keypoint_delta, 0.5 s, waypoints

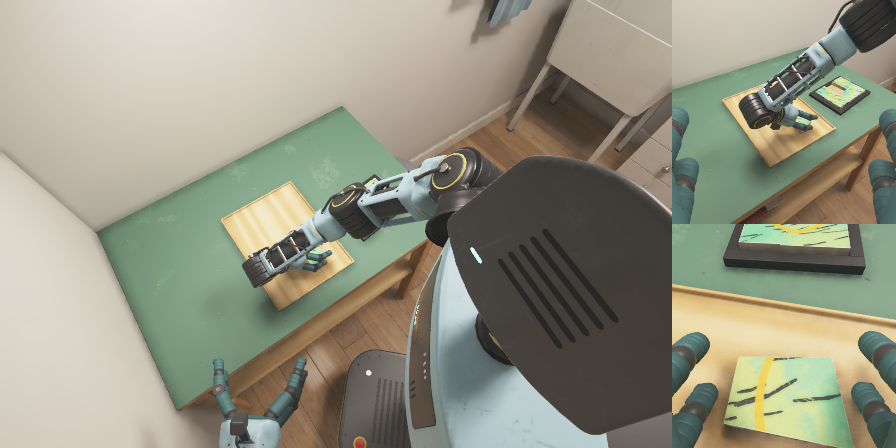R -76 1006 498, 54 60 59, 74 0 -68, 90, tips 19 -53 131, 19 53 131, -19 54 131, -19 -53 131. L -127 659 100, -1 34 94, 100 0 0, 112, tips 19 66 131, 19 -66 131, -19 -66 131, -19 66 131. Base. Camera 1047, -1 87 50, 100 1 0

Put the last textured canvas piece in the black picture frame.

R501500500507504490489504508t500509500i500495500m500494500r500505500 L500500501i500500500 B500500500
